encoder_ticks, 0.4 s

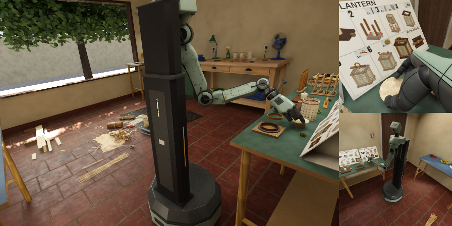R joints 61 13 96 -39 -70 104, 284 -616 55, 34 -59 -73, -87 -50 0, 34, tips 20 19 148, 20 92 150, 8 52 85, -13 48 76. Torso joints 610. Base. Camera -828 -713 499, 67 64 -37, 67 -74 -8
2743,2197,3137,1606,1248,3234,34,20,19,148,20,92,150,8,52,85,-13,48,76,610,0,0,2048

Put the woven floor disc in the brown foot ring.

2751,2146,3268,1597,1105,3182,19,20,23,148,21,87,149,8,53,80,-14,48,73,610,0,0,2048
